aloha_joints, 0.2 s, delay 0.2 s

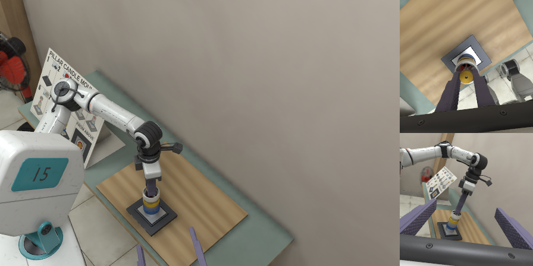R joints 27 45 15 134 -63 71 -29, 344 -121 329, 24 97 -10, 95 -21 24, 128. L joints 124 37 -105 104 -62 91 51, 416 150 173, 0 0 -100, -23 -97 0, 27. Torso joints 255. Camera 126 -575 1291, 36 57 -74, 88 -47 6
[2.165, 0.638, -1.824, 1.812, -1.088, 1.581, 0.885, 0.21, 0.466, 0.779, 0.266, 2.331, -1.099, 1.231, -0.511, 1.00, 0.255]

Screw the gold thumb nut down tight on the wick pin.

[2.075, 0.651, -1.710, 1.811, -1.147, 1.647, 0.030, 0.00, 0.466, 0.778, 0.265, 2.330, -1.099, 1.232, -0.512, 1.00, 0.255]
